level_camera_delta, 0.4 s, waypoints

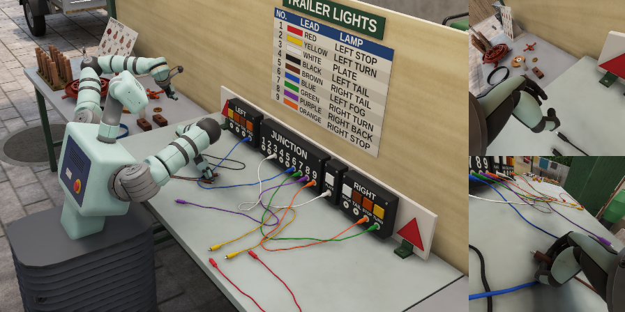R -82 1121 1775, 48 87 9, 18 0 -98, 5, tips 16 26 90, 15 50 91, 6 37 62. L -250 926 2085, 44 90 -7, 38 -26 -89, 12, tips 15 -22 90, 14 -57 91, 5 -37 62. Base. Camera 1918, 0 50 87, 100 0 0

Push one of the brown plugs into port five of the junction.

R501503500500500500495t501519491i503484490m500500495 L500500501500500500499t500500500i500500500m500500501 B500500500
